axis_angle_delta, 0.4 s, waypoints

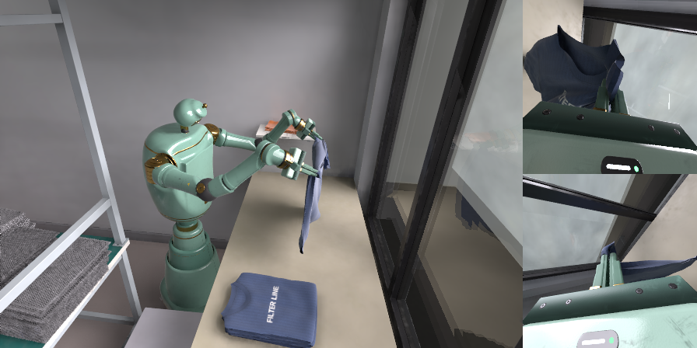R 737 -187 1329, 73 48 -48, -14 -58 -80, 3. L 662 398 1239, 79 21 -58, 56 12 82, 5. Base. Camera 896 -1243 1877, -29 83 -47, 94 33 1

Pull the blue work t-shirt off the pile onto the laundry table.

right position: -2.3 -0.6 -3.2; rotation: -0.41 0.48 0.78 6.7; gripper: 0.2
left position: -2.7 -0.6 -3.0; rotation: -0.18 0.98 0.06 2.7; gripper: 0.5
base: 0.0 0.0 0.1
